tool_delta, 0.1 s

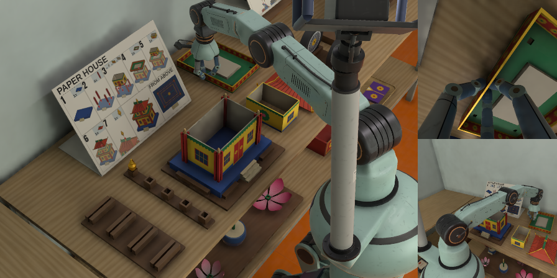R -13 1370 1614, 0 100 0, 60 0 80, 6, tips 0 -11 147, 7 5 148, -12 6 147. Base. Camera 1394, 0 72 69, 100 0 0

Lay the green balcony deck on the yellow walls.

R500500500500500500494t500516491i482489486m519489487 B500500500
